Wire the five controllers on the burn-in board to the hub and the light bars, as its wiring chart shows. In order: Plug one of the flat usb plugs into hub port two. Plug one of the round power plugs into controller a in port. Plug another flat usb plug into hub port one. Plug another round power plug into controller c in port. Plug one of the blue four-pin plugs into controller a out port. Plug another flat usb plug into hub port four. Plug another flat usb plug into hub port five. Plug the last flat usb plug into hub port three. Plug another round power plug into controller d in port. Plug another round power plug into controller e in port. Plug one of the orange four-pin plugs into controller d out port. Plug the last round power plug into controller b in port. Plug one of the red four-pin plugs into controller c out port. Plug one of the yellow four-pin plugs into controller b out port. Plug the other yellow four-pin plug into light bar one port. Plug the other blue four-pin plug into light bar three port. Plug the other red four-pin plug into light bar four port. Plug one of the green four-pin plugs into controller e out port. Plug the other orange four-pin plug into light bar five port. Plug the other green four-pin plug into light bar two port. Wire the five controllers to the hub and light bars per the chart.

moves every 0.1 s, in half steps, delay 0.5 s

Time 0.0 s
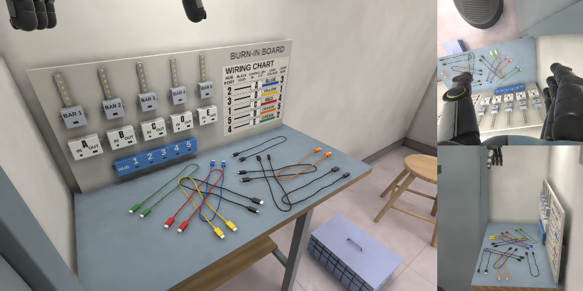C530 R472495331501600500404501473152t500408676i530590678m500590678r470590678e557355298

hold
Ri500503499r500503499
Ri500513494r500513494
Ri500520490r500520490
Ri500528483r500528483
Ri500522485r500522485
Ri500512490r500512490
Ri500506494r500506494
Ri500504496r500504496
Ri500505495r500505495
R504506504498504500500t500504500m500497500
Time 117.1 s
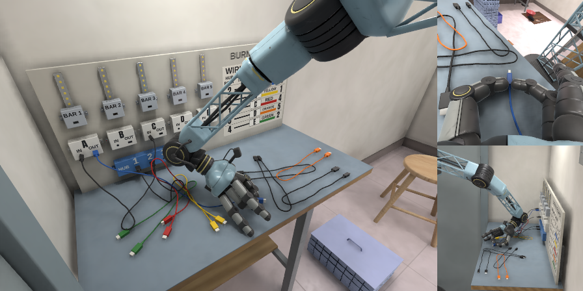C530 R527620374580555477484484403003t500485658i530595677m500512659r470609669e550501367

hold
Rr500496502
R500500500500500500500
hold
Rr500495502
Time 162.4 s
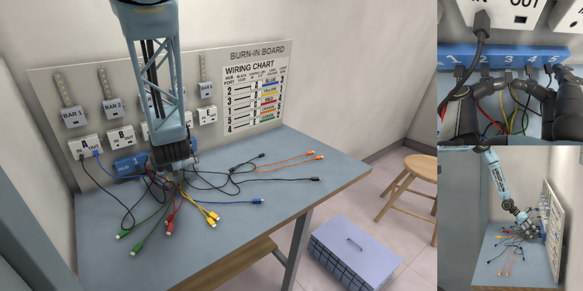C530 R454609413476566571591490540008t500482659i530593677m500513661r470594676e491459318

Rt500517489i500502499m500474483r500501500
Rt500519487i500502499m500471480
R500500502498498502500t500522485i500502499m500467475r500501500
R500500508498494504500t500520487i500499500m500470479r500498501
R500498514498494504500t500517489i500495502m500475483r500495502
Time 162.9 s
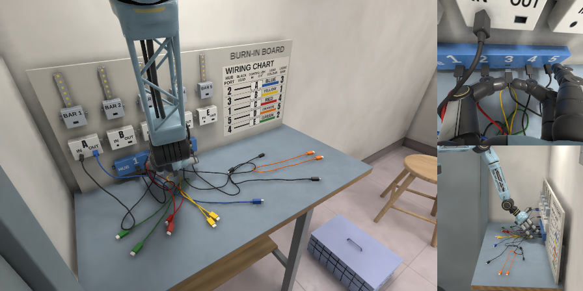C530 R454609413476566571591490540008t500482659i530591678m500513661r470592677e491459318

R498498512t500514491i500496502m500479487
R494500508t500516489i500499500m500475484r500498500
R496500506t500518488i500503499m500472481r500501499
R496500508t500516490i500501499m500476485r500499500
R496498508500502500500t500515490i500502500m500477485r500501500
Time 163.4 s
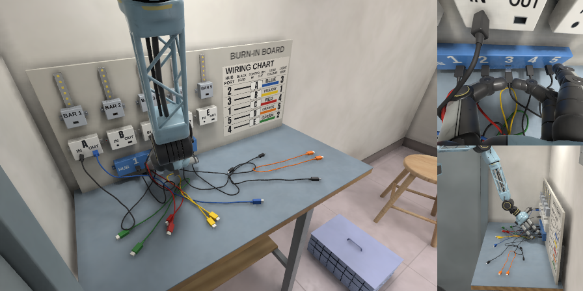C530 R454610414473566570590491542008t500482660i530593677m500513661r470594677e493458321

R494498508t500517489i500502499m500474483r500501500
Rt500519487m500471479r500502499
Rt500521485m500468476
Rt500523483m500465473
Rt500524483i500501500m500464472r500501500
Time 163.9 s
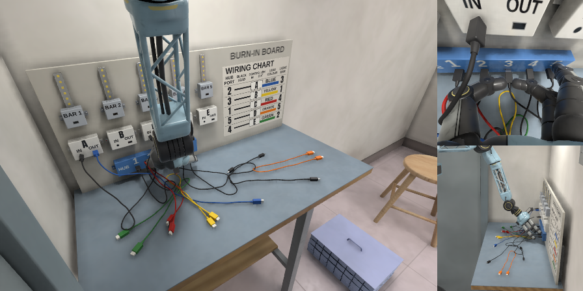C530 R453610415473567569590492543008t500482659i530591677m500513661r470592677e494459323

hold
hold
hold
hold
hold
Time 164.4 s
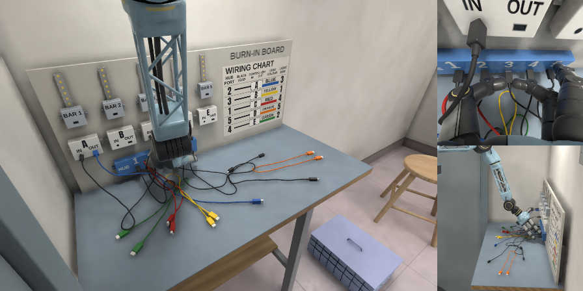C530 R453610415474567570590492542008t500482659i530593677m500513661r470593676e494459322

hold
R498498508
R498498510
R496500514
R494500518
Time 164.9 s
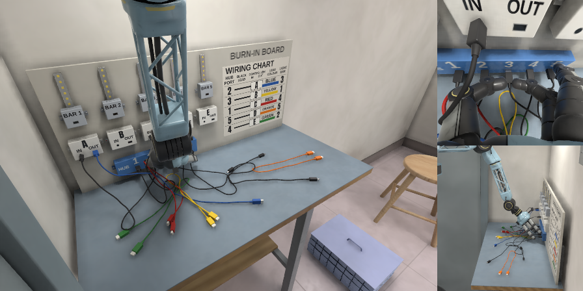C530 R453610415474567570590492542008t500482659i530594677m500513661r470594677e494459322

R494498520500502502500
R492498520498504504500
R492498520498504504500
R494498520498506504500
R494500520500506506500
hold
R496498520500502502500
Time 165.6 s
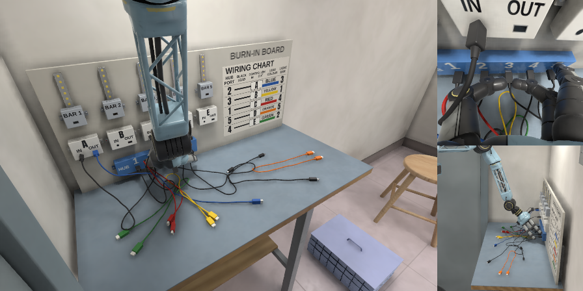C530 R453610416473567569591493542008t500482659i530594677m500513661r470594677e494459323

hold
hold
hold
hold
R498502516
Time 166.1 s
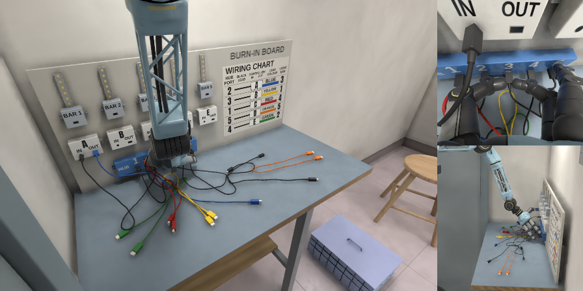C530 R452610416474567569592496539008t500482659i530594677m500513661r470595676e495459324

R502504512
R502504514
R500504516
R500504518
R498504520
R498504522
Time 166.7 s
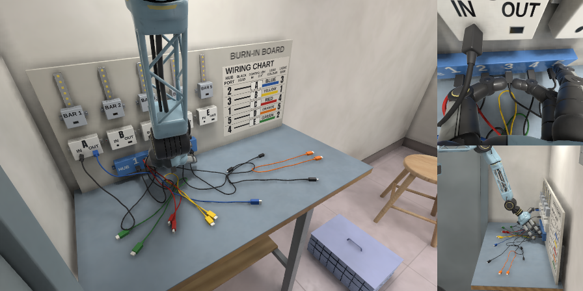C530 R452610416474568569592496539008t500482659i530594677m500513661r470595676e495459324

hold
R498502522
hold
hold
R500498518
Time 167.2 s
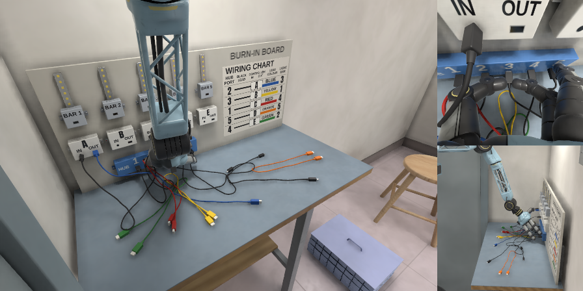C530 R452610416473568569592496539008t500482659i530594677m500513661r470595676e495459325

R502494514
R502492514
R500492516
R498492520
Re498508500
R498494522
hold
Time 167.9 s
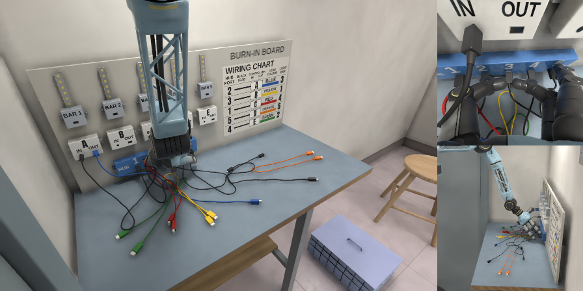C530 R452610416473568569592496539008t500482659i530594677m500513661r470595676e495459325

R498494520
hold
hold
hold
R496494520
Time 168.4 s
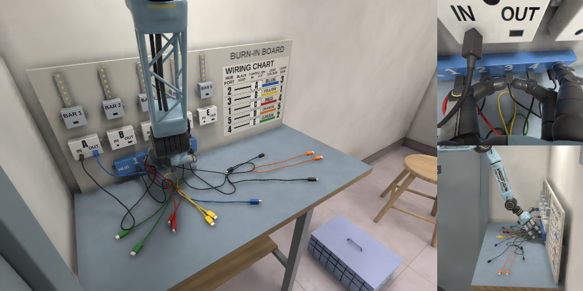C530 R452609417474568568592497539008t500482659i530595676m500513661r470594676e495459324

R496494522
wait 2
R498498510
R500500502r500501500
R500500500t500518488i500506497m500472480r500508496
Rt500507494i500513493m500490492r500517491
Rt500499498i500525485m500503498r500522486
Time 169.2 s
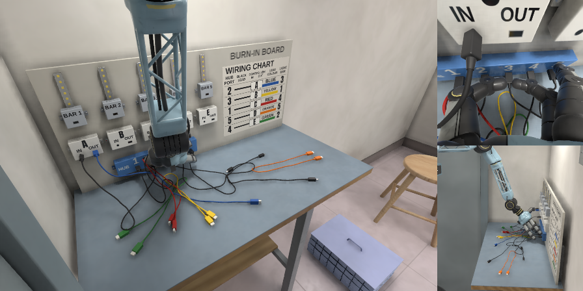C530 R452609417474568568592497538008t500482659i530594677m500513661r470594676e495459324

Rt500497498i500521486m500505498r500520486
Ri500516489m500506499r500515488
Rm500504500
Rt500498500m500501500r500505496
R500500498t500497500i500505496m500501500
